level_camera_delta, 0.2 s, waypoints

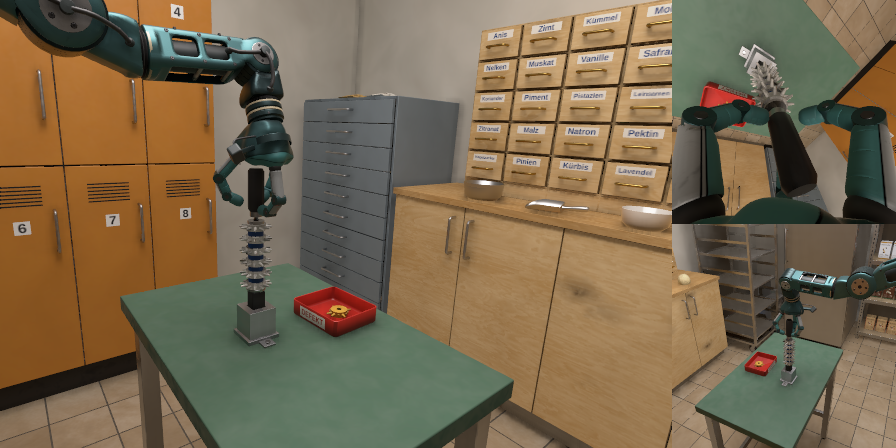R -141 144 714, -20 96 21, -65 -29 71, 37, tips 0 -27 136, 23 14 137, -23 13 136. Base. Camera 391, 1 23 97, 100 -4 0

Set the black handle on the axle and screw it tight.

R498500498500442500501t500500500i500500500m500500500 B500500500
